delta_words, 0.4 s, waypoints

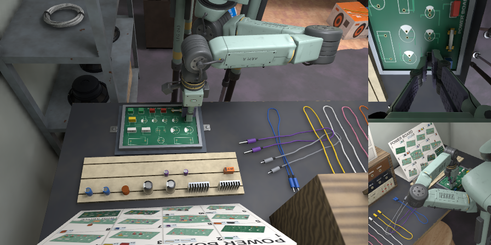R 58 649 503, 1 100 1, -7 0 100, 7. Base. Camera 694, 5 81 59, 100 -6 0

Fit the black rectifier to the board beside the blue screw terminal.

R tipaway 0 open 13 B500500500
